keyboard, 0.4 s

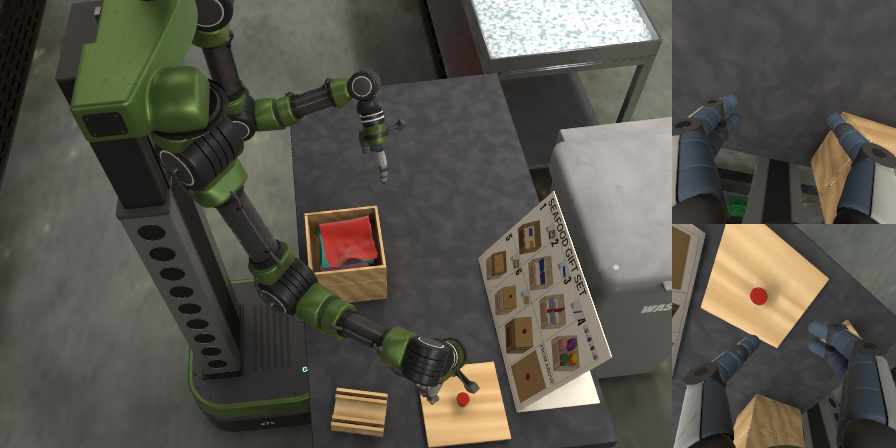R 135 1421 578, -1 100 0, -73 -1 -68, 54, tips 0 -36 146, 12 35 146, -12 35 147. L 12 1429 1208, 0 100 0, 31 0 -95, 96, tips 0 57 145, 12 -56 147, -12 -56 147. Base. Camera 1566, -5 81 58, 100 7 0

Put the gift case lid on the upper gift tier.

R> d31 f33 w1 q6
